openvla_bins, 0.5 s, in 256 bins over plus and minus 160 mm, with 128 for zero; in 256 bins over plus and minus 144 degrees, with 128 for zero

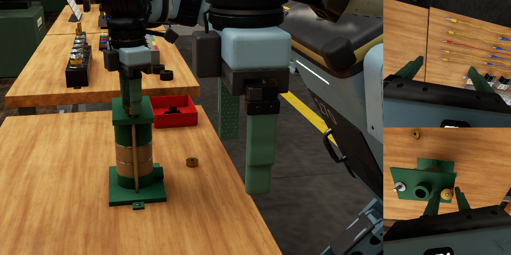R -118 -44 952, 1 93 36, 47 32 -83, 37. L 48 22 459, 1 93 37, 13 36 -92, 110. Base. Camera 516, -1 -93 -37

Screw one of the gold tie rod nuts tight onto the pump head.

128 129 128 128 152 137 50 128 128 128 128 128 128 255 128 128 128
